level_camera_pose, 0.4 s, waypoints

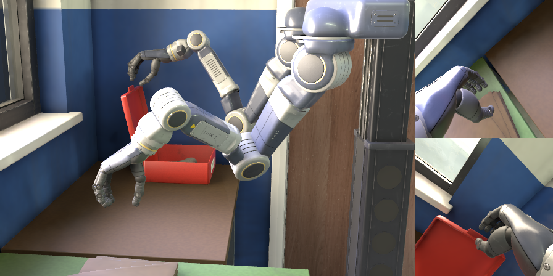R -229 239 1783, -49 87 4, -86 -49 9, 20, tips 15 30 123, 21 64 125, 4 67 125, -13 67 122, -28 69 109. L -182 410 1112, 0 100 0, 98 0 -19, 42, tips 15 -18 124, 21 -76 126, 4 -75 125, -12 -76 122, -28 -78 109. Base. Camera 1362, 0 24 97, 100 0 0
R443560696451587504414451509020t500500500i500500500m500500500r500500500l500500500 L454603528500600500598500481042t500500500i500500500m500500500r500500500l500500500 B500500500

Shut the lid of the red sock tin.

R437562696450587505414450509025t500497501i500503500m500500501r500499500 L454603528500600500598500481043m500499500
